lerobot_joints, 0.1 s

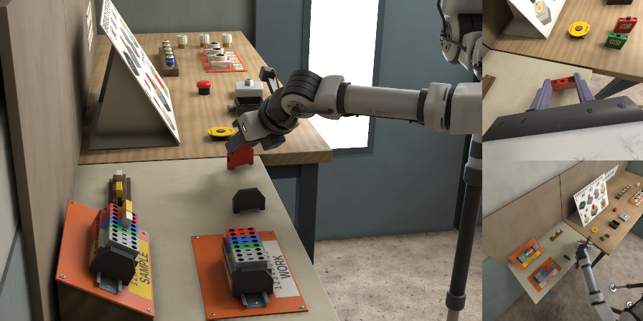R joints -89 86 95 118 65 46 42, 702 62 55, 40 -66 -64, -85 -52 0, 43. Torso joints 685. Base. Camera 811 1336 539, -8 -92 -38, -100 8 1
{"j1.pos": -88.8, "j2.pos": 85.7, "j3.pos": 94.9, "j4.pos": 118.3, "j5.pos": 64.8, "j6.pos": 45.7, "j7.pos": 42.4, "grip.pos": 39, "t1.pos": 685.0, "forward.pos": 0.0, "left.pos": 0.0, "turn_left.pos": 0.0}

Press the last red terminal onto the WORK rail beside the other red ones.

{"j1.pos": -90.2, "j2.pos": 88.2, "j3.pos": 92.4, "j4.pos": 119.5, "j5.pos": 63.9, "j6.pos": 45.2, "j7.pos": 38.7, "grip.pos": 29, "t1.pos": 685.1, "forward.pos": 0.0, "left.pos": 0.0, "turn_left.pos": 0.0}
